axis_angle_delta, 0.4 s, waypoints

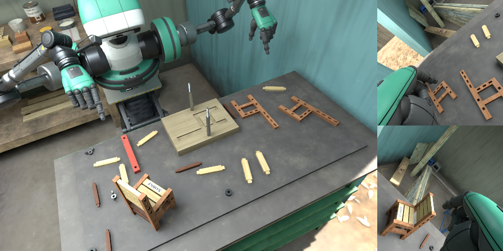R 509 -154 343, 31 -2 -95, 93 20 30, 72, tips 15 -12 123, 15 106 124, 6 44 74, -10 40 66, -21 39 60. L 373 494 282, 0 0 -100, -100 0 0, 72, tips 15 12 123, 15 -106 124, 6 -43 74, -10 -40 66, -21 -39 60. Base. Camera 1126 -80 843, -64 21 -74, 40 91 -9

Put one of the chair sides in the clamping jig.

right position: -4.7 -2.3 -3.9; rotation: 0.15 0.82 -0.55 20.3; gripper: 7.2; thumb: 0.0 0.0 0.0; index: 0.0 0.0 0.0; middle: 0.0 0.0 0.0; ring: 0.0 0.0 0.0; little: 0.0 0.0 0.0
left position: 0.0 0.0 -0.1; gripper: 7.2; thumb: 0.0 0.0 0.0; index: 0.0 0.0 0.0; middle: 0.0 0.0 0.0; ring: 0.0 0.0 0.0; little: 0.0 0.0 0.0
base: 0.0 0.0 0.0
